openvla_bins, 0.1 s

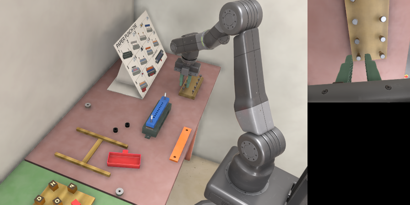R 148 -90 1427, -7 76 65, 93 29 -24, 22. Base. Camera 908, 7 -76 -65

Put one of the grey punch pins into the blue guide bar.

128 131 130 128 128 128 52 128 128 128
